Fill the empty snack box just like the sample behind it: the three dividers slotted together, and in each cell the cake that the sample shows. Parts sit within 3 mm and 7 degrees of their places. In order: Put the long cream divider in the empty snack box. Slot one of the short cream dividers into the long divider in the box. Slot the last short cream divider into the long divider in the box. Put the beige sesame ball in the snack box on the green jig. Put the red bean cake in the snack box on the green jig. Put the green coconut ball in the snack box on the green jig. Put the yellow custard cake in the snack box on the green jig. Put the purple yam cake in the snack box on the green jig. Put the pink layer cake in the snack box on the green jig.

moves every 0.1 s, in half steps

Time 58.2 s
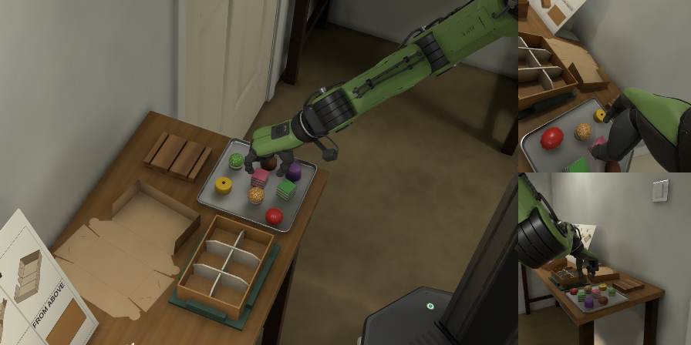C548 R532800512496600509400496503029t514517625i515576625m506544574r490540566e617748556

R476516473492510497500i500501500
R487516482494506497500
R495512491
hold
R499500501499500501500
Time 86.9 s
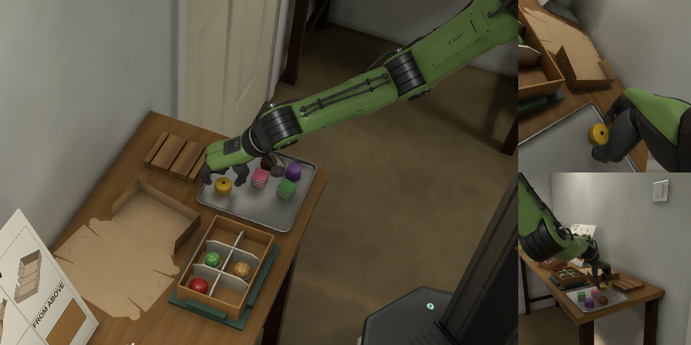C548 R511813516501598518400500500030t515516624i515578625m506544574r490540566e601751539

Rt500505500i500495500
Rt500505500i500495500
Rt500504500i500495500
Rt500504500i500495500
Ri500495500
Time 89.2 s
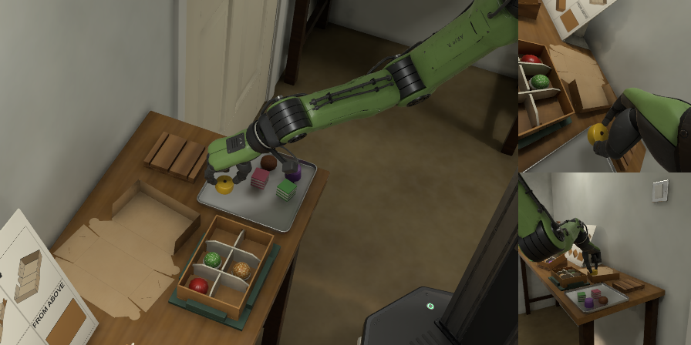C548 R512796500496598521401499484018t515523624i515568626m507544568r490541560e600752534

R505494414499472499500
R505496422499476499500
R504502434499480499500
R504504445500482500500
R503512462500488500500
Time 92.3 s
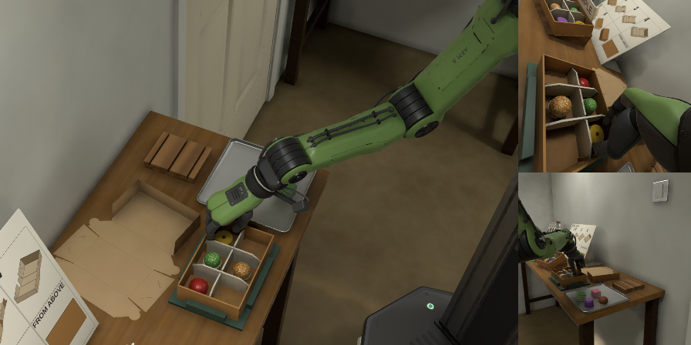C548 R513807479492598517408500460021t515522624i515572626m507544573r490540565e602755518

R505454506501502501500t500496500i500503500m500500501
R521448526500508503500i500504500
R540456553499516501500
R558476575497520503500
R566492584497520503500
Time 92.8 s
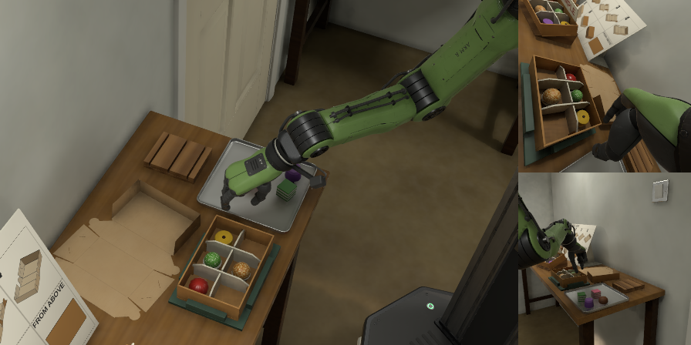C548 R522797491491598517404497471027t515518624i515576626m507544574r490540566e608756531

R570502588496520501500m500500501
R567504588496522501500
R567506588496520501500
R566506586496518501500
R562506582497514500500
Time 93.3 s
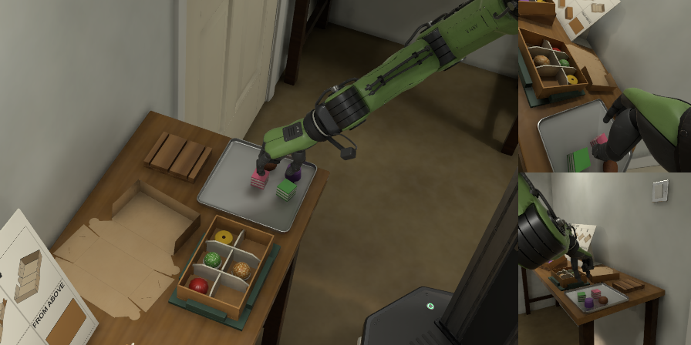C548 R540798514493599514401494488027t515518624i515576626m507544574r490540566e620747560

R555506575496512498500
R544510563496510498500
R536514551497510497500
R525518534499506496500
R516520521499504496500
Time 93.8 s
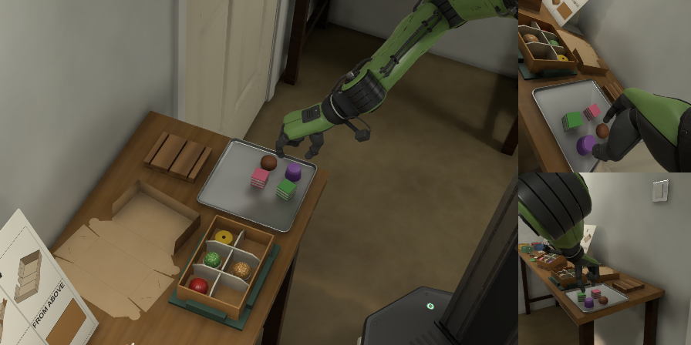C548 R549801528496599512400497495027t515518624i515576626m507544574r490540566e623732577

R509514510
hold
hold
hold
R499516499500502497500
R499530499
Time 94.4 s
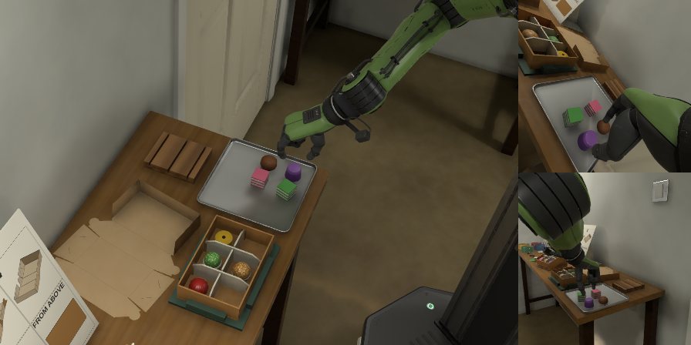C548 R550803529498599511400498497027t515518624i515576626m507544574r490540566e625733576

R499534499500502497500
R499532501500498497500
R499528501
R500522500499498499500
hold
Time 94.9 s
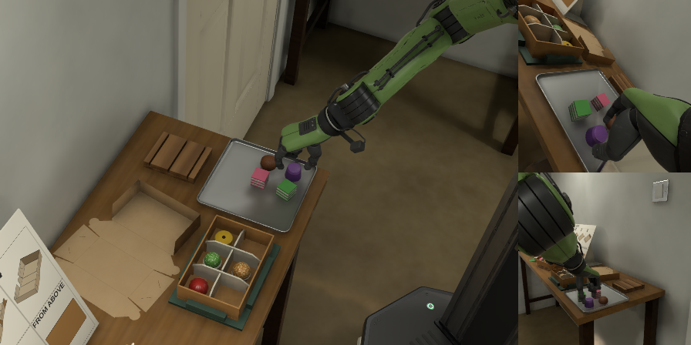C548 R550811529500599511400500496027t515518624i515576626m507544574r490540566e627738571

R500504500500498500500
hold
Rt500505500i500494500
hold
Rt500505500i500494500
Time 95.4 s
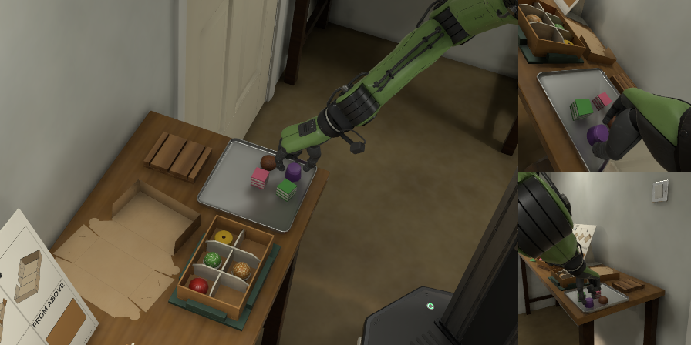C548 R550812529500599511400500495022t515521624i515572626m507544574r490540566e627739571

Rt500504500i500494500
Rt500504500i500494500
Rt500504500i500493500
Rt500499500i500497499
Rt500504499i500494498m500500499r500500499
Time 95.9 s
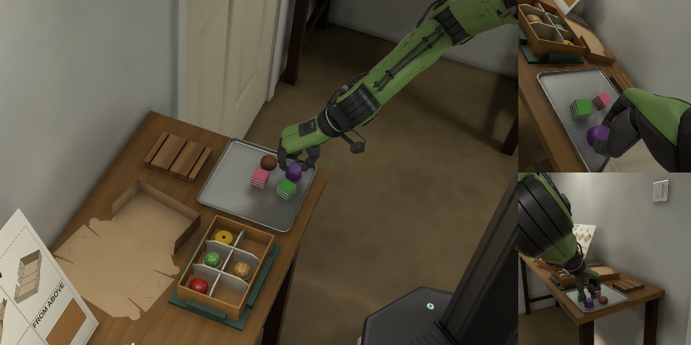C548 R550812529500599511400500495016t515524625i515566626m507544574r490540566e627739571

Ri501494498m500500497r500500497
Rt501507499
Rm500500497r500500497
Rm500500497r500500497
Rm500500497
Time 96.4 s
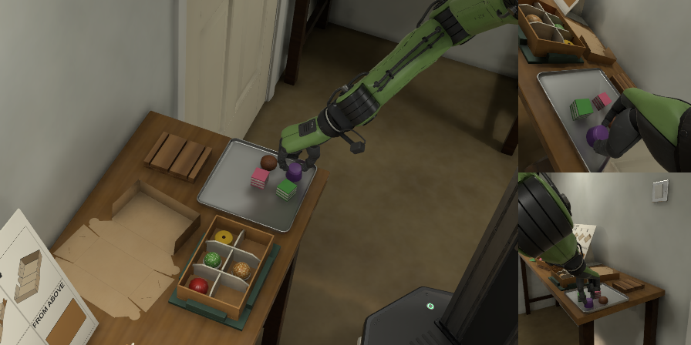C548 R550812529500599511400500495015t515525624i515565625m507544571r490540562e627739571

R500486500t500505499m500500497r500501498
R500464500500502503500
R495442488501500504500
R489430467501496507500
R480438440501490507500
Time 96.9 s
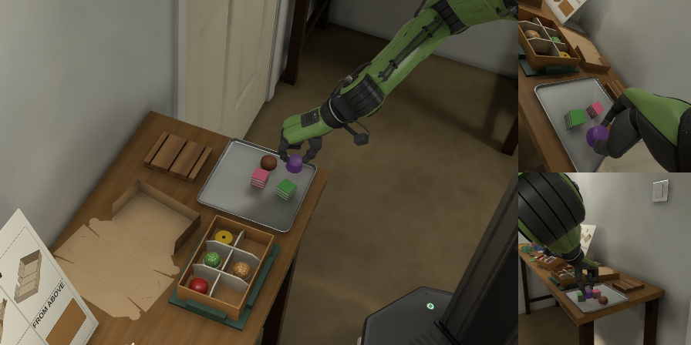C548 R549801526496599512400497495015t515524624i515565625m507544568r490541560e624735575

R468460415501486504500
R462480399501484501500
R458488395501482499500
R456492396501482499500t501506499
R455492398500480497500
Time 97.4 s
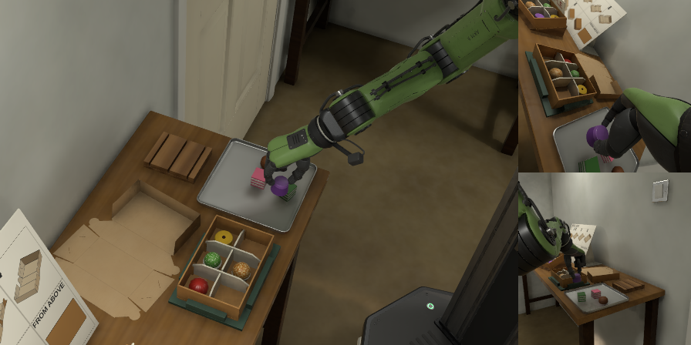C548 R539795501493599512402495480015t515524624i515565625m507544568r490541560e621752551

R458492400500480497500
R460494406500482497500
R465498418500484497500
R470504432500486497500
R478510449500488497500
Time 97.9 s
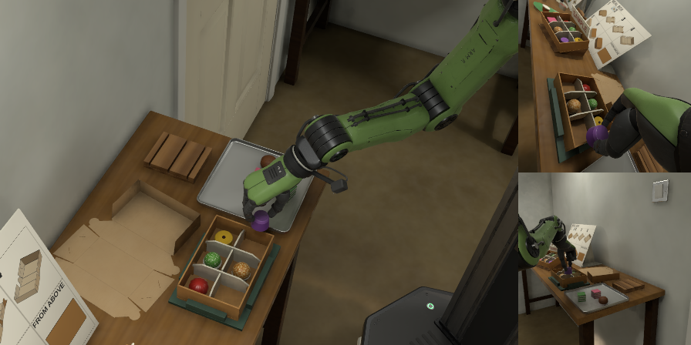C548 R529794478494599511406499465015t515524624i515565625m507544568r490541560e613758525

R487516465499492499500
R492514480499496499500
R498508491500498500500
hold
hold
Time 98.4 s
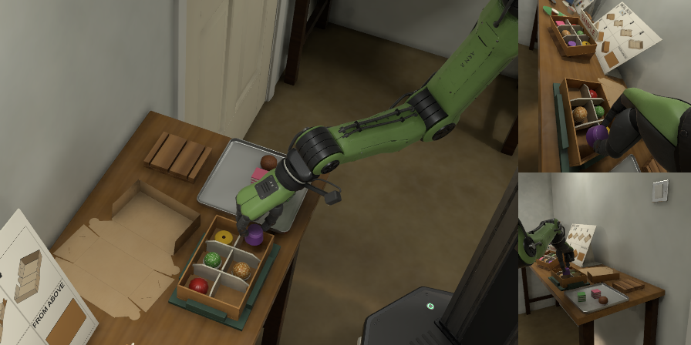C548 R527797473495599511408500461015t515524624i515565625m507544568r490541560e611758520

hold
R500512500500500500500
R500526500
R501536501500500497500
R501538501
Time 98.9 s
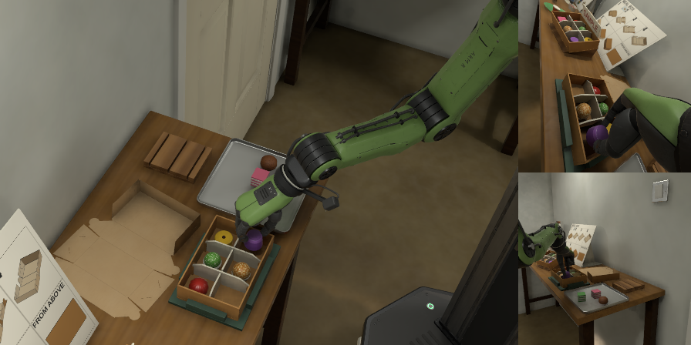C548 R527803473496599511408501461015t515524624i515565625m507544568r490541560e611759520

R500536500
R501530499500498500500
R501522499
R500518500
R500510500500500500500
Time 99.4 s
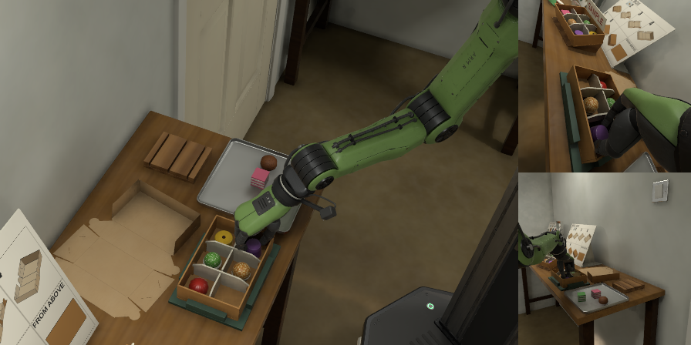C548 R527809473497599511409501460015t515525624i515565625m507544568r490541560e612759519

hold
hold
R500498500t501505499i500497499
R500496500t500502500i500499500
Rt500499500i500501500
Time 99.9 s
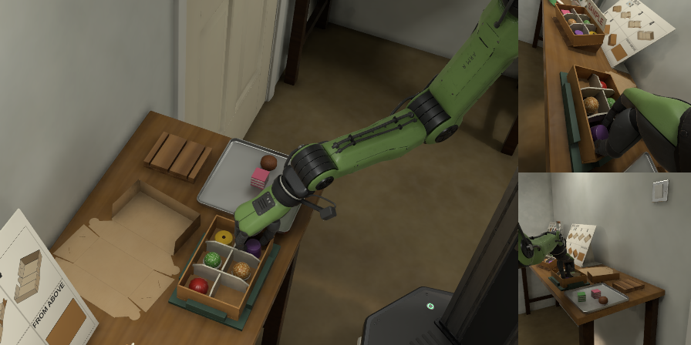C548 R527809473496599511409501460016t515524625i515566626m507544568r490541560e612759519

R500496500t500497500i500502500
hold
Rt500499500i500502500
Rt500501500i500502500m500500502r500499503
Rm500499503r500499504
R500496500i500502500
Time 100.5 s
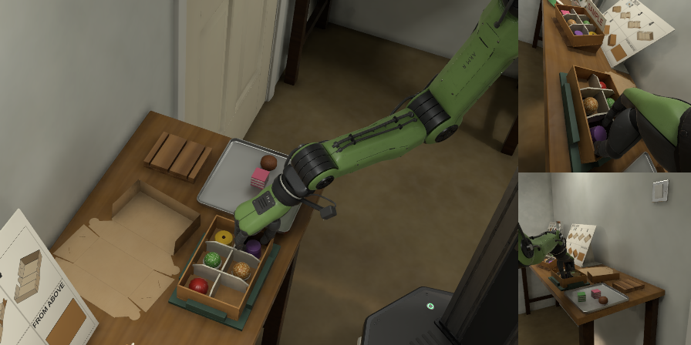C548 R527809473496599511409501460018t515523625i515568625m507544569r490540562e612759519

R500478500m500500502
R500458503500502500500t500497500i500505500m500500502
R500446521499510501500t500495500i500505500m499500503r500500501
R502448544499520501500t500496500r500500502
R504466567496528501500
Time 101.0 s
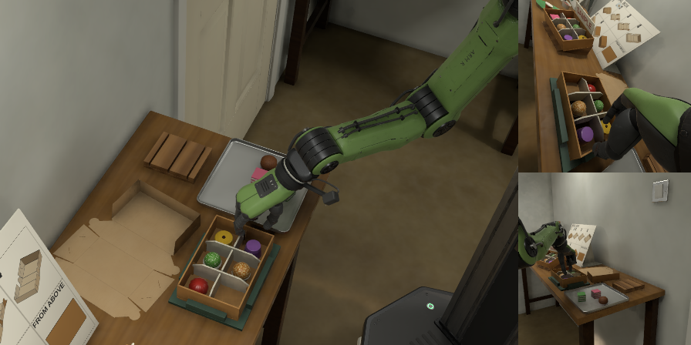C548 R527799478496599511406500466024t515519625i515574625m506543573r490540565e611758524

R504486578494532503500
R505500582493534501500
R506502581493536501500
R506502581493536501500m500501501
R506502578494536503500
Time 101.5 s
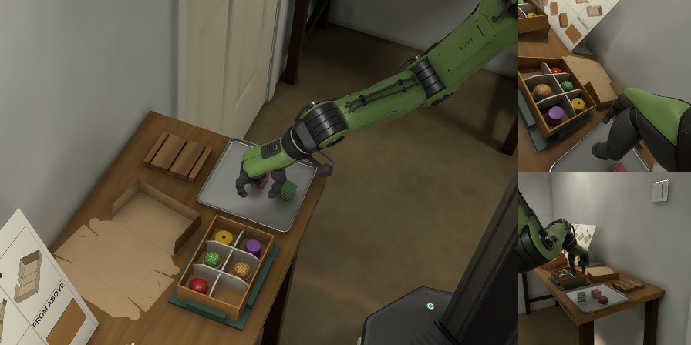C548 R529797498497600505400497497025t515519625i515575625m506543574r490540566e613754543

R507504575494534503500
R507504572496534501500
R507504564496532501500
R507504556496528501500
R508508547497524500500
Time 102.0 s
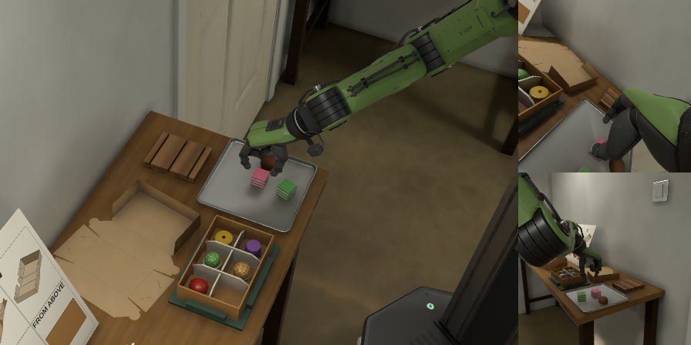C548 R530798516497600500404497527026t515519625i515575625m506544574r490540566e614747556

R507512540497520500500
R504516529497514500500
R502518517497508500500
R500512508499504499500
R500504503
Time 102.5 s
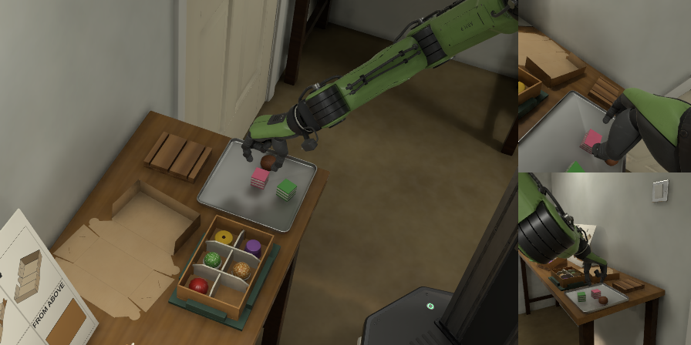C548 R532802522497600498407498538026t515519625i515575625m506544574r490540566e615745559

hold
hold
hold
R500512500497500500500
R500526500
R501534501496500498500
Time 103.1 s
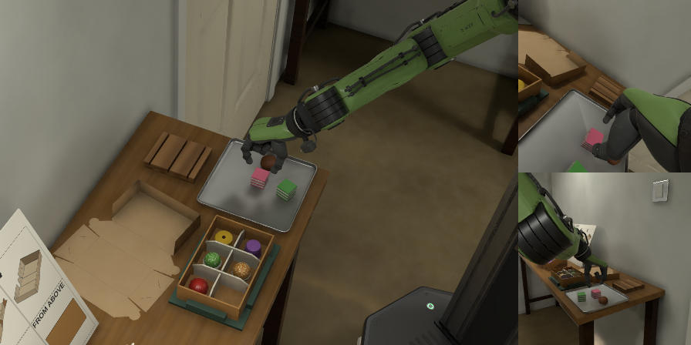C548 R532805522497600497407499538026t515519625i515575625m506544574r490540566e615746559

R499532501496500498500
R499526501497500500500
R500518500497498500500
hold
hold
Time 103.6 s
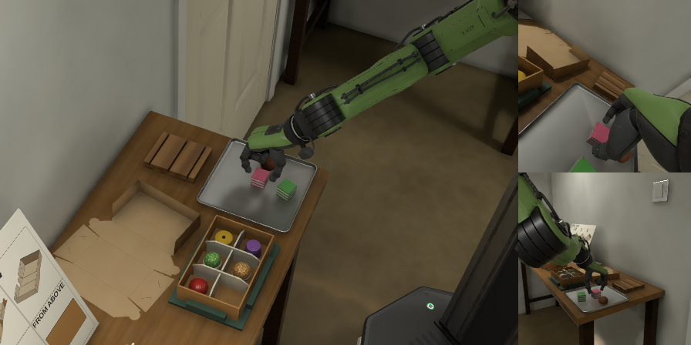C548 R531811522498600495407500537026t515519625i515575625m506544574r490540566e616748557

R500500500
Rt500506500i500495500
hold
hold
Rt500505500i500495500
Rt500504500i500495500
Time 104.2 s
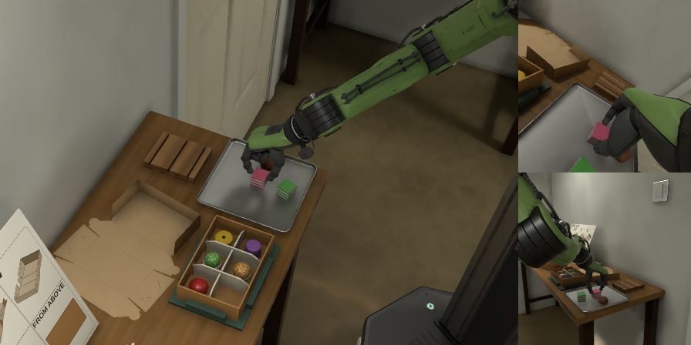C548 R531811522498600495407500537017t515525625i516570625m506544574r490540566e616748557

Rt500504500
Rt500503499i500497499m500500499
Rt500505499i500495499m500500497r500500497
Rt500507498i500493498
Rm500500497r500500497
Rm500500497r500500497
